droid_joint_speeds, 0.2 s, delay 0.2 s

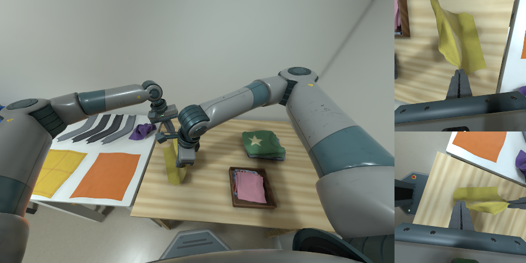R joints 91 20 -97 131 77 -73 22, 419 36 170, 8 25 -96, 100 1 8, 1. L joints 85 28 -91 94 -86 77 -114, 612 62 134, -8 -22 -97, -4 98 -22, 2. Torso joints 735. Base. Camera 136 -9 660, 68 -8 -73, -11 -99 0

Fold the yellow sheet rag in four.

[-0.18, 0.33, -0.09, 0.11, -0.26, 0.17, -0.18, 0.98, -0.12, -0.10, 0.01, -0.07, -0.07, -0.16, 0.04, 0.98, 0.000, 0.000, 0.000, 0.00]
